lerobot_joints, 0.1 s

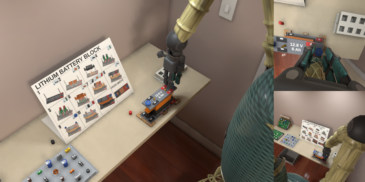R joints 157 14 5 139 -40 -24 64, 491 -234 984, 0 0 -100, -46 -89 0, 33. Torso joints 643. Camera 238 683 1964, 28 -60 -75, -91 -42 0
{"j1.pos": 157.3, "j2.pos": 14.2, "j3.pos": 5.3, "j4.pos": 138.8, "j5.pos": -40.0, "j6.pos": -24.0, "j7.pos": 64.1, "grip.pos": 29, "t1.pos": 643.3}

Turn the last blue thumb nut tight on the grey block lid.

{"j1.pos": 155.9, "j2.pos": 19.0, "j3.pos": 7.6, "j4.pos": 138.8, "j5.pos": -49.7, "j6.pos": -27.0, "j7.pos": 49.5, "grip.pos": 29, "t1.pos": 643.4}
